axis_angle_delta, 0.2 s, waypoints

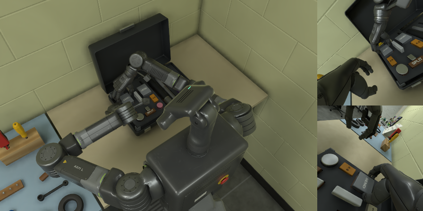R 547 -46 86, 0 0 -100, 1 100 0, 47, tips 15 15 124, 23 76 125, 6 77 125, -10 43 55, -22 42 51. L 405 58 151, 0 0 -100, -100 -1 0, 38, tips 15 -20 124, 24 -73 125, 7 -73 125, -10 -40 65, -21 -39 60. Base. Camera -258 328 1268, 46 -33 -82, -59 -81 0

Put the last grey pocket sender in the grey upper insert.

right position: 0.0 -0.1 -0.1; gripper: 3.2; thumb: 0.1 2.1 -0.4; index: -0.1 -1.0 -0.2; middle: 0.0 -1.0 -0.3; ring: 0.0 0.0 0.0; little: 0.1 -0.1 0.1
left position: 0.0 0.0 0.0; gripper: 3.8; thumb: 0.0 0.0 0.0; index: 0.0 0.0 0.0; middle: 0.0 0.1 0.0; ring: 0.0 0.0 0.0; little: 0.1 0.0 0.0
base: 0.0 0.0 0.0
